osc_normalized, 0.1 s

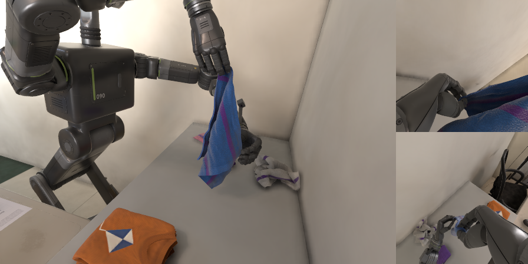R 517 -4 1242, 17 62 -77, 50 -73 -48, 0, tips 16 44 122, 21 57 125, 4 55 124, -12 52 122, -28 53 109. L 596 11 1007, -13 -99 -8, -99 14 -1, 0, tips 16 -43 122, 21 -58 125, 4 -54 123, -13 -53 122, -28 -55 109. Base. Camera 715 -563 1304, -38 83 -40, 89 45 9

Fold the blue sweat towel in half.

[0.000, 0.000, 0.000, 0.000, 0.000, 0.000, 1.00, 0.000, 0.000, 0.000, 0.000, 0.000, 0.000, 0.000, 0.000, 0.000, 0.000, 0.000, 0.000, 0.000, 0.000, 0.000, 0.000, 0.000, 0.000, 0.000, 0.000, 0.000, 1.00, 0.000, 0.000, 0.000, 0.000, 0.000, 0.000, 0.000, 0.000, 0.000, 0.000, 0.000, 0.000, 0.000, 0.000, 0.000, 0.000, 0.000, 0.000]
